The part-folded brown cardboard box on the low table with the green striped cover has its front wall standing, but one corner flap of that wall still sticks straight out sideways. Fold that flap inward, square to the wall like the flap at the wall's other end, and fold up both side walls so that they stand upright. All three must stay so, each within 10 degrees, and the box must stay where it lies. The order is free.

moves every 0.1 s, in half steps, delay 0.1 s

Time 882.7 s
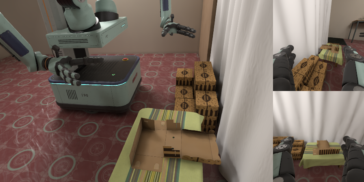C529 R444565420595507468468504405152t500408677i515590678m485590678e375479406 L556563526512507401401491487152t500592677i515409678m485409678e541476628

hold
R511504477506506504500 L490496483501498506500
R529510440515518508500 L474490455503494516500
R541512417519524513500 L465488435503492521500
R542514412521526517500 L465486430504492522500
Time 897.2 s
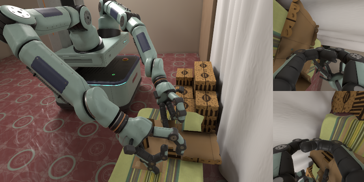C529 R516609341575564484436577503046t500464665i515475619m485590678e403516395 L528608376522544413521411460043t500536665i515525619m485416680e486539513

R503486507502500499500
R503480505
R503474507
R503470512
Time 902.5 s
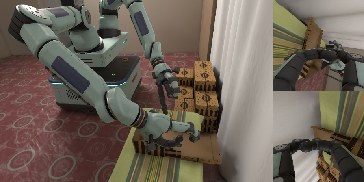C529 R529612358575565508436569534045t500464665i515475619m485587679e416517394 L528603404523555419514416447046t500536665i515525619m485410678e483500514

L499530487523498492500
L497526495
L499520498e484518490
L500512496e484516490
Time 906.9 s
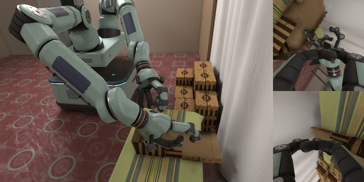C529 R530612358575565508436569534044t500464665i515475619m485586680e417517394 L509598379517557419551425458046t500536665i515525619m485410678e478513509

L519510526e502482504
L524502533e503470507
L526500532e511474508
L523498525e512480507
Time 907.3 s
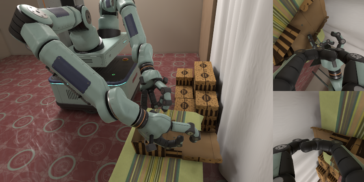C529 R530612358575565508436569534044t500464665i515475619m485586680e417517394 L513599385517556419551425458046t500536665i515525619m485410678e479509510

L513494514
L488480499502508499500
L462464489501514497500
L442468494499510498500
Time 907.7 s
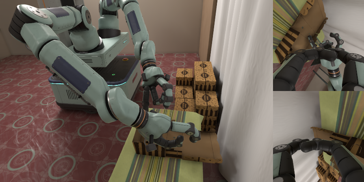C529 R530612358575565508436569534044t500464665i515475619m485586680e417517394 L511595386513556418548424456046t500536665i515525619m485410678e482504512

L431490508
L440520513
L459542511
L488546503
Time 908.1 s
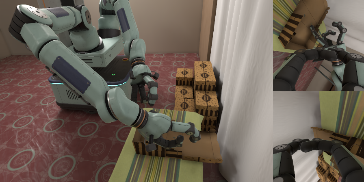C529 R530612358575565508436569534044t500464665i515475619m485586680e417517394 L499598388512556418547424455046t500536665i515525619m485410678e469501509

L514528496
L528516494
L526506494
L521502497
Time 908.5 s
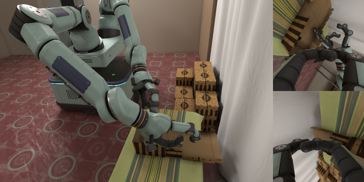C529 R530612358575565508436569534044t500464665i515475619m485586680e417517394 L503602387512556418547424455046t500536665i515525619m485410678e473506509

L512500497
L508500498
hold
hold
